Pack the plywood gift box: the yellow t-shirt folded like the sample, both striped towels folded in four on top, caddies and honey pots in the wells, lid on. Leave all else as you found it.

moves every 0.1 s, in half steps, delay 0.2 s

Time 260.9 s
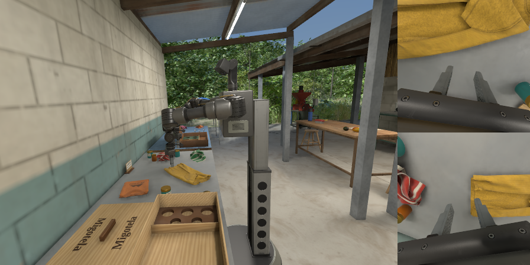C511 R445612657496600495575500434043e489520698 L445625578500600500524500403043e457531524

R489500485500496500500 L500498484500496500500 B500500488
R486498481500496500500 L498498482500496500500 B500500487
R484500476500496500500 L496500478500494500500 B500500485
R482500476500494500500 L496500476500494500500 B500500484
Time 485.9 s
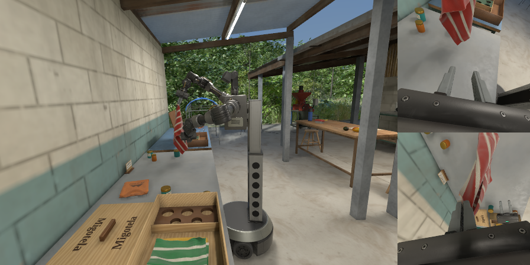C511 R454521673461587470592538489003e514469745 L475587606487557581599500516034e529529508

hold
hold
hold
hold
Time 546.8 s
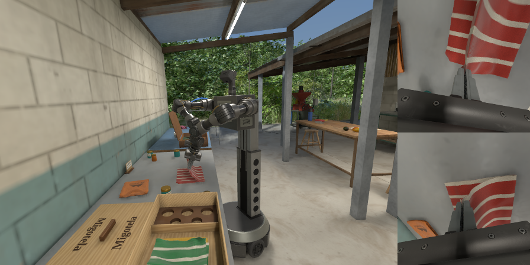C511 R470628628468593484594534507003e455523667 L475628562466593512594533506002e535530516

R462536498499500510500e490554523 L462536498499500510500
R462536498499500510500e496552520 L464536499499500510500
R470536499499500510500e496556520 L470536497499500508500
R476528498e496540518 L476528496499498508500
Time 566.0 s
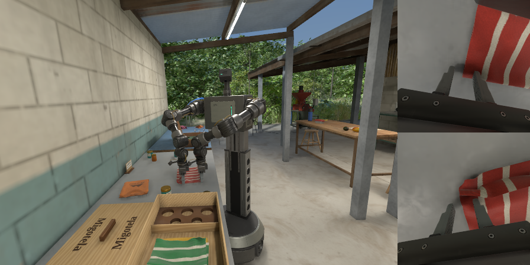C511 R466650558500600503492497600037e444541597 L498650561500600504493496600037e541551527

L500500500
hold
R500500500
R500502500 L500502500
R500504500 L500506500
R500506500 L502508500
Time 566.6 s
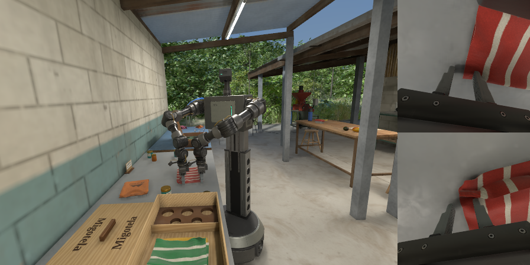C511 R466651558500600503492497600037e443542597 L498651560500600503493496600037e541551527

R500506500502502500500 L502506500
R500506500 L500506500
hold
hold
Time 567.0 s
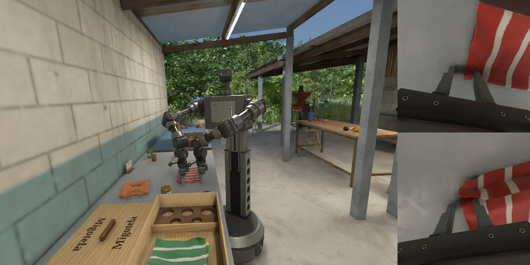C511 R466652558500600504493496600037e444543597 L498652560500600503493497600037e541552527

R500500500 L500500500
hold
hold
hold
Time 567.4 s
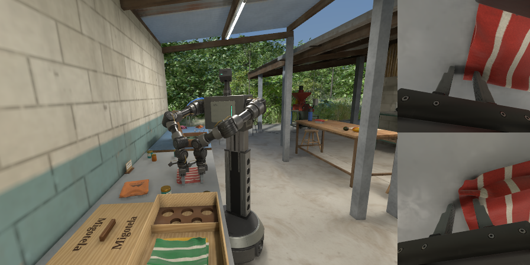C511 R466652558500600504493496600037e444543597 L498652560499600504493496600037e541552527

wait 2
R500502500 L500502500
R500504500
R500506500 L500504500
L500506500
hold
R500506500
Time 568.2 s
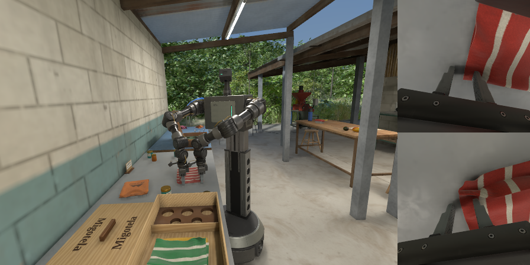C511 R466652558500600504493496600037e444543597 L498652561499600504493496600037e541552528

R500506502498500500493 L500506502500500498494
R502506504 L500506504
R499506506500500500487 L499506506498500500493
R499508506 L499506506
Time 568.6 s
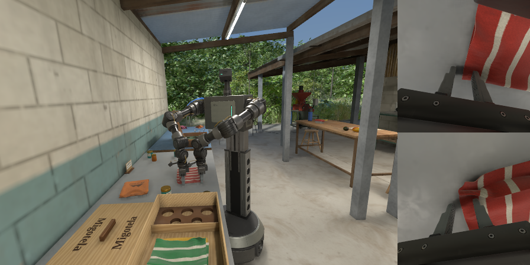C511 R466652558499600504493496600033e444543597 L498652561500600504493496600031e541552528

R499506506500500498494 L499506506500500500494
R499506508 L499506508
R499508508498498500493 L499506508500500498493
R499506510500498500500 L501506510
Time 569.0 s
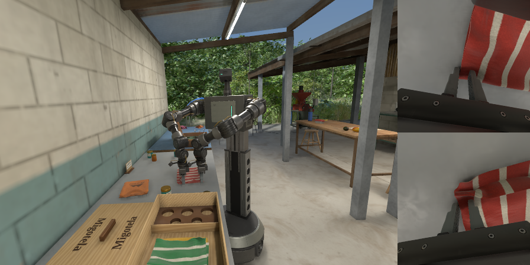C511 R466652559500600504494496600019e443543597 L498652562499600504493496600019e540552528

R499508512500500500494 L501506508500500500495
R499506510 L501506508
R499508510500500500495 L499508508500500500495
R499508510502500500495 L499506508500500498495
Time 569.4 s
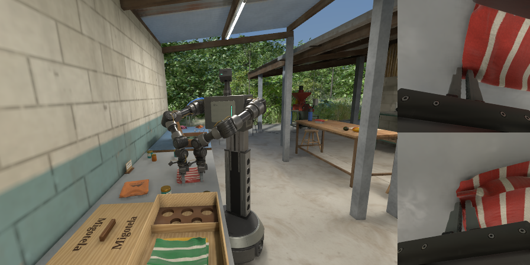C511 R466652561499600503493497600009e442542598 L498652564499600504493496600010e540552529

R499512510 L499508508
R497506506
L500504502
L500504500500500500500
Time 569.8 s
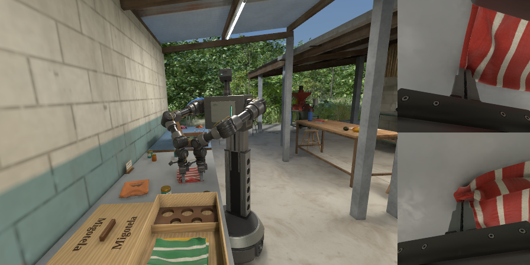C511 R465652562499600504493496600002e441542599 L498652565500600504493496600002e539553530

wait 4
R500502504 L500500500
R500496504500498498500 L500494502
R498488504 L498486502
R498480504 L498478502
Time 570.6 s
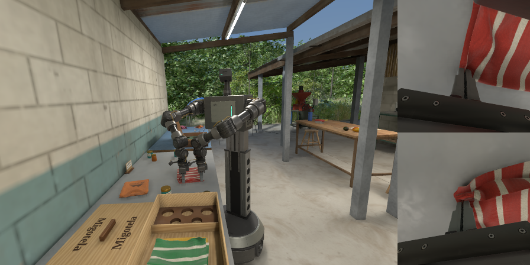C511 R465652563500600504493496600002e441542599 L498652565500600504492496600002e539553530

R500474504498500500500 L500474502498500502500
R501474506 L502474504
R499476506496500500500 L501476506496500500500
R499476508 L499476506
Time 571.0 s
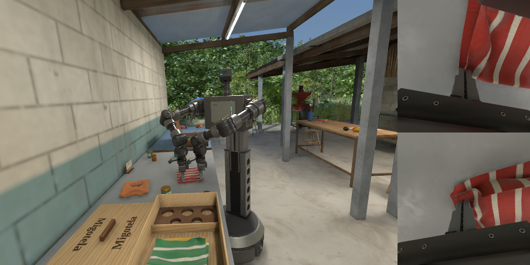C511 R465647563500600503493497600002e439539601 L498647565499600503493497600002e539550529

R499478506 L499480508496500498500
R500482504498500500500 L499482506
R500488504 L499488506
R500492502 L500490502
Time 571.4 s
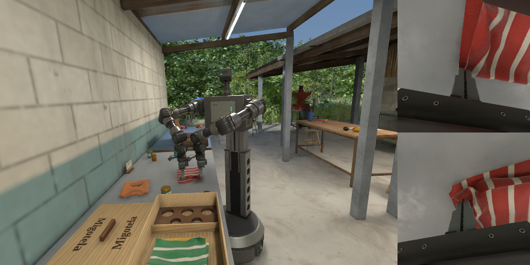C511 R465643564501600501492499600002e437536602 L498643567500600501492499600002e538548529

hold
hold
hold
hold
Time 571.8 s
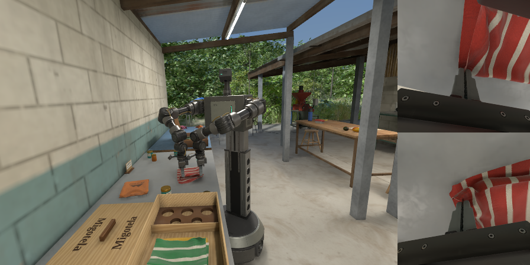C511 R465642565501600501493499600002e436535603 L497642567500600500492500600002e537546530

hold
R500504500 L502504498
R500510498 L502510496
R501516494 L503518494
R503522492500500502500 L501524492500502502500
R503524492 L501526492502502502500
R503524494502500502500 L503526492
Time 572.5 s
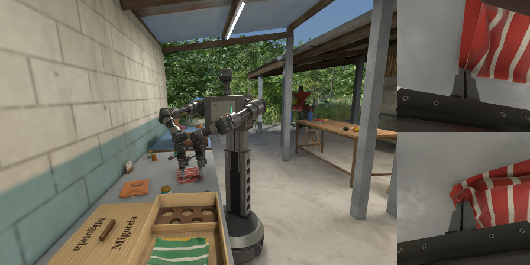C511 R465644564501600501492499600002e437537602 L498644566500600500493500600002e538548530

R501522494 L503524494
R500520498 L500520496
R500514498 L500514498
R500508500 L500510500
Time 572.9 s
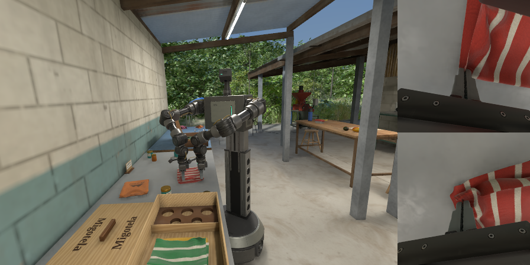C511 R466649563499600502492498600002e439541601 L498649565500600501493499600002e539552529

R500504500
hold
hold
hold
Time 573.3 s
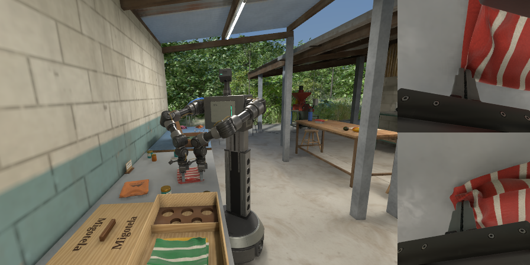C511 R465650563499600502492498600002e440542601 L498651565499600501493499600002e539553530

R500500502500500500506
R500500504502500498516
R501500506
R501500506502502498524
R503500506
R503500506500500500506
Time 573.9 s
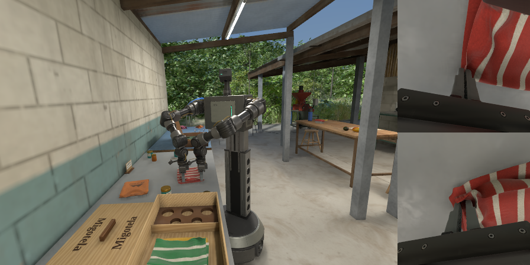C511 R465650563500600502493498600018e439542601 L498651565499600501493499600002e539553530

R503500506
R501500506500500500503
R502500504
R502500502500500500500
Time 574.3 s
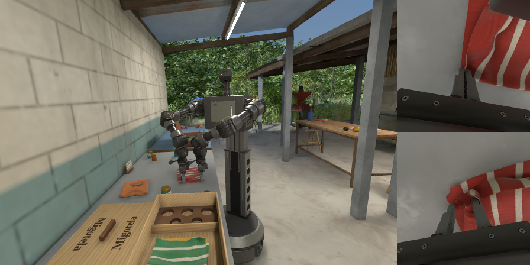C511 R466650565500600503493497600037e439542601 L498651565499600501493499600002e539552530

hold
hold
R502502500
R502504498500500502500
R503504494
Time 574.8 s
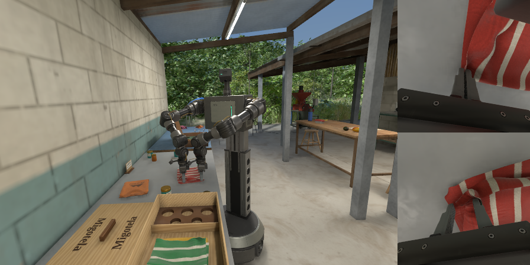C511 R466651565500600503493497600036e439542601 L498651565499600501493499600002e539552530

R501502488
R501500486
R501500486
R501500486
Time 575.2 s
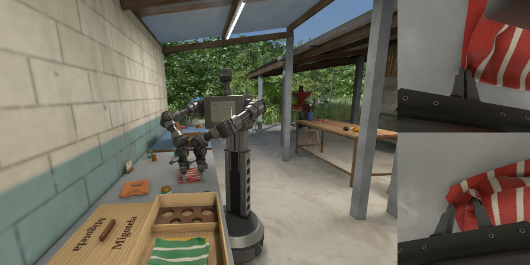C511 R466651564499600503493497600036e440542600 L498651565499600501493499600002e539552530

R501500486
R501498486e511494489
R501498490
R501498492
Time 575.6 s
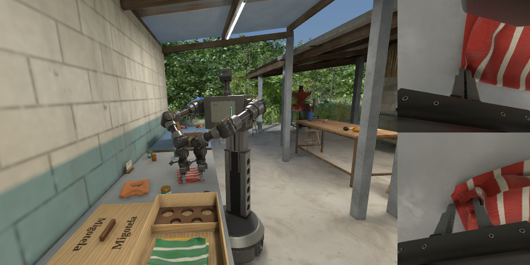C511 R467651561500600503493497600036e442542599 L498651565499600501493499600002e539552530

R500500496
hold
hold
R500500500
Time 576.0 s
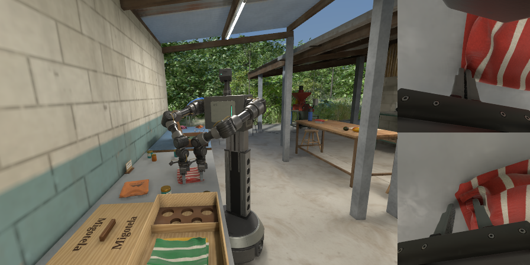C511 R467651560500600503493497600036e443542598 L498651565499600501493499600002e539552530

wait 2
R500494500
R500488500
R500480498
R502476500498498500500
R501474506
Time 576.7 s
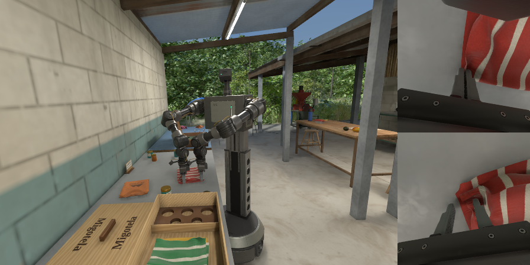C511 R467649559499600503493497600036e442541598 L498651565499600501493499600002e539552530

R500480516
R500490522
R500500524
R498510520
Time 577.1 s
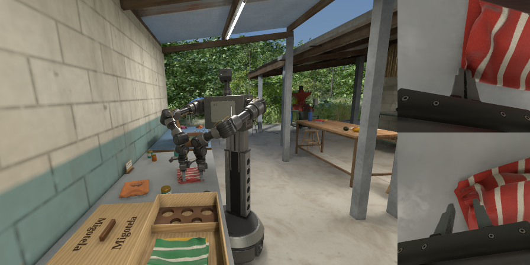C511 R467645562500600502492498600036e440538600 L498651565499600501493499600002e539552530

R499520514
R499522506
R500522502
R500516500
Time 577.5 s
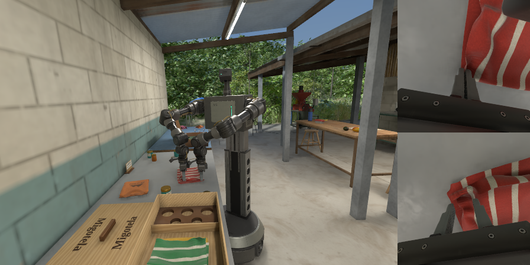C511 R467648565500600502492498600036e438539601 L498651565499600501493499600002e539552530

R502512500
hold
hold
hold
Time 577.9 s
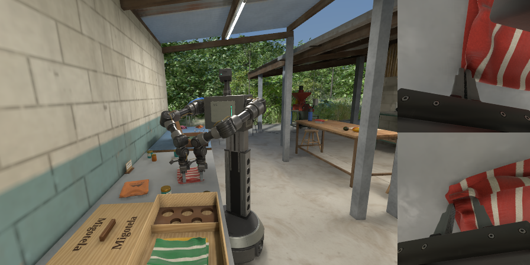C511 R467651565500600502492498600036e439542601 L498651565499600501493499600002e539552530

hold
R500502502
R498504502500502498500
R498506502
R500506500
R502506500502500500500
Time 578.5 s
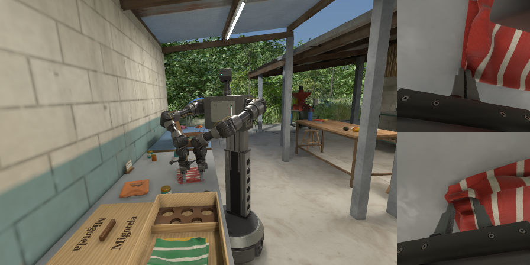C511 R466651565500600502493498600036e439542601 L498651565499600501493499600002e539552530

R500508500
R500500500500500500500
hold
hold
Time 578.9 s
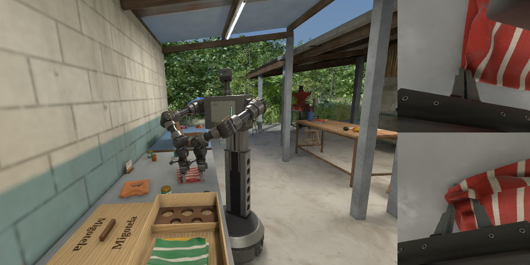C511 R467652565500600502493498600036e439543601 L498651565499600501493499600002e539552530

hold
hold
hold
hold
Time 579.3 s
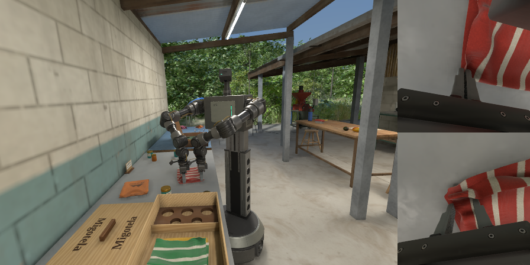C511 R467652565500600502493498600036e439543601 L498651565499600501493499600002e539552530

R500502500
R502504500
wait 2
R500504502
R500506502
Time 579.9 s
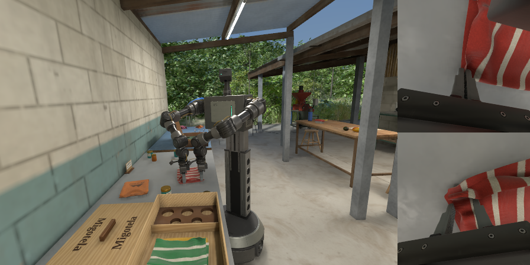C511 R467652565500600502493498600036e439543601 L498651565499600501493499600002e539552530

hold
R500504500502500500500
hold
hold
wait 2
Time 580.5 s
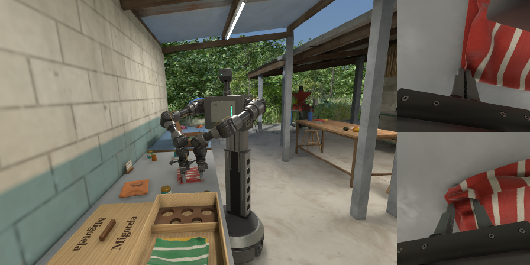C511 R467652565500600502493498600036e439543601 L498651565499600501493499600002e539552530

R500506500500500500500
hold
R500506502500500500494
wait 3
R500504502500500498494
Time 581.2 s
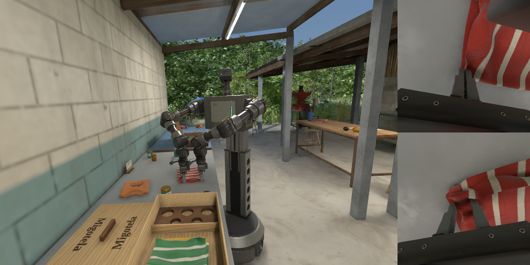C511 R467652565500600501493499600030e439543601 L498651565499600501493499600002e539552530

hold
R500506502500500500494
hold
R500506502502500500493
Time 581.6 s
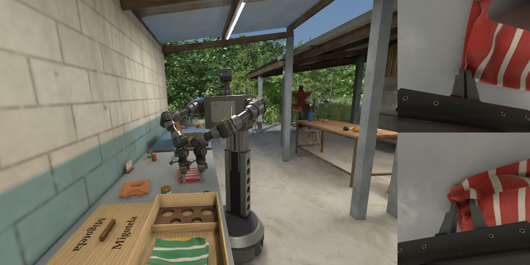C511 R467652565500600501493499600019e439543602 L498651565499600501493499600002e539552530

hold
R500506502502500498496
hold
R500506502500500500495
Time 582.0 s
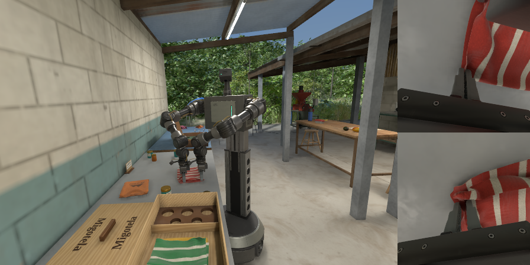C511 R467652564500600501493499600007e439543601 L498651565499600501493499600002e539552530

hold
hold
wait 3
R500500504 L500494500
R499496506 L500488500
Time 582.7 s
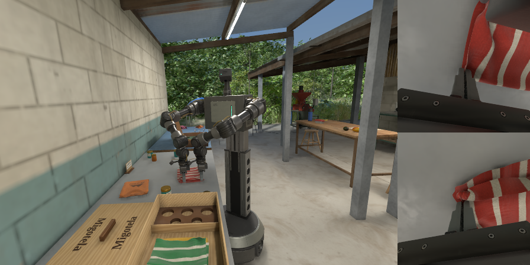C511 R467652564500600501493499600003e439543601 L498651565499600501493499600002e539552530

R499488506502500498500 L498480502
R499480506 L498476504
R499474506 L500472504
R501476508 L500472504
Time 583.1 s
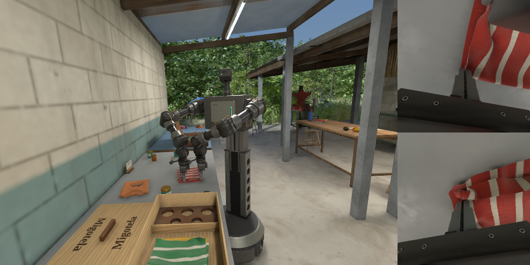C511 R466650565501600502493498600003e438541602 L498647565499600501493499600002e539550529

R499476508 L499472506
R499476508 L499474506
R499476508 L501474506498500498500
R501478510498500500500 L501474506
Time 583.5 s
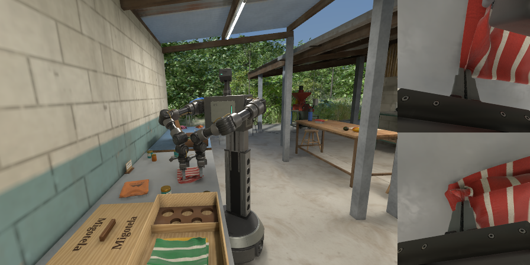C511 R466645567501600502493498600003e436538603 L498642566499600501493499600002e539547528

R499480508 L499476508
R499484508 L499482506
R500488504 L499486506
R502492504 L500490502
